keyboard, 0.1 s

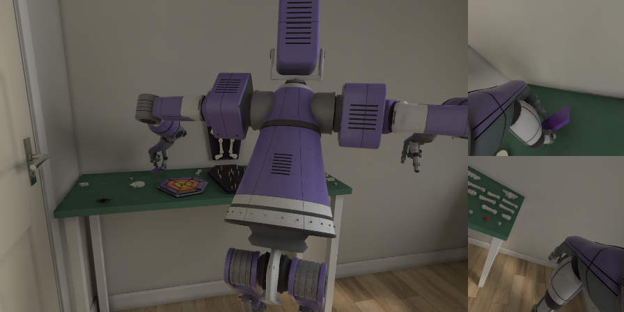R 649 308 1098, 0 100 0, 11 0 99, 72, tips 15 -12 123, 15 106 124, 6 44 74, -10 40 66. L -353 424 1429, 0 100 0, 91 1 -41, 8, tips 15 -30 124, 15 -62 125, 7 -44 64, -10 -41 57. Base. Camera 469, 0 25 97, 100 -1 0

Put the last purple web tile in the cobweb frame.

R> x1 L> d5 r3 s8 e6 x8 middle 0 -1 -1 ring 0 -1 -1
